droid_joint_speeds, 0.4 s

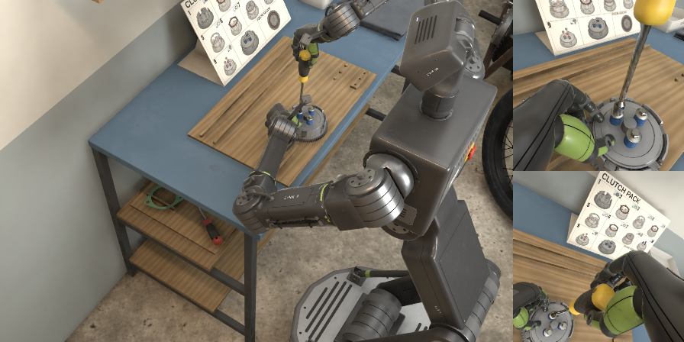R joints 116 53 -110 129 65 -84 98, 441 -212 272, 1 0 -100, 94 -34 1, 26, tips 14 25 124, 22 67 126, 4 66 125, -12 59 122, -28 61 110. L joints 52 11 -84 85 -146 35 -101, 441 -182 56, -21 -61 -76, -94 33 -1, 10, tips 19 -28 124, 17 -63 125, 7 -44 73, -10 -41 65, -21 -39 59. Torso joints 465. Base. Camera -167 980 1434, 34 -53 -78, -84 -55 1

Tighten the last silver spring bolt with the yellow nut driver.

[0.11, -0.76, -0.24, -0.64, 0.90, -0.71, 1.87, 0.88, -0.002, -0.020, 0.007, 0.001, 0.015, 0.003, 0.000, 0.005, 0.002, 0.000, 0.000, 0.000, 0.000, 0.000, 0.000, 0.00, 0.00, 0.00, 0.00, -0.01, 0.00, 0.00, 0.86, 0.000, 0.000, 0.000, 0.000, 0.000, 0.000, 0.000, 0.000, 0.000, 0.000, 0.000, 0.000, 0.000, 0.000, 0.000, 0.002, 0.000, 0.000, 0.000]
